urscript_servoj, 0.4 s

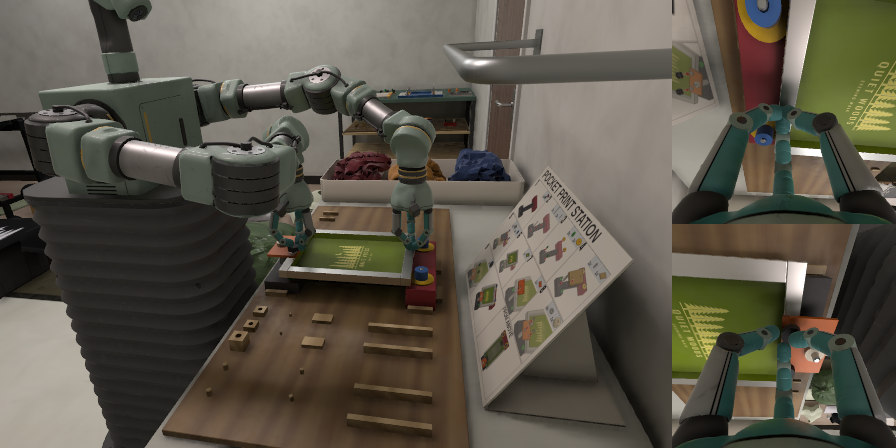R joints 83 15 -91 117 -133 111 94, 370 -2 112, 0 0 -100, -89 46 0, 13, tips 0 -15 147, 8 10 140, -14 8 148. L joints 98 2 -126 51 -83 81 -126, 624 49 97, 0 0 -100, -81 -59 0, 0, tips 0 4 146, 5 -5 146, -5 -5 146. Torso joints 327. Base. Camera 661 -829 521, -21 90 -39, 98 21 -6
servoj([1.4524, 0.2585, -1.5801, 2.0501, -2.3173, 1.9310, 1.6423]) # right
rq_move(231) # right
set_thumb([0.000, -0.015, 0.147]) # right
set_index([0.008, 0.010, 0.140]) # right
set_middle([-0.014, 0.008, 0.148]) # right
servoj([1.7082, 0.0307, -2.1991, 0.8968, -1.4465, 1.4091, -2.1985]) # left
rq_move(255) # left
set_thumb([0.000, 0.004, 0.146]) # left
set_index([0.005, -0.005, 0.146]) # left
set_middle([-0.005, -0.005, 0.146]) # left
set_torso([0.327])
set_base([0.000, 0.000, 0.0000])

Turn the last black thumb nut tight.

servoj([1.3426, 0.2601, -1.4794, 2.0518, -2.4710, 2.1006, 2.2009]) # right
rq_move(228) # right
set_thumb([0.000, -0.008, 0.147]) # right
set_index([0.019, 0.011, 0.146]) # right
set_middle([-0.012, 0.007, 0.146]) # right
servoj([1.7007, 0.0286, -2.2009, 0.8909, -1.4471, 1.4072, -2.2006]) # left
rq_move(213) # left
set_thumb([0.000, -0.016, 0.134]) # left
set_index([-0.019, 0.010, 0.127]) # left
set_middle([0.019, 0.010, 0.127]) # left
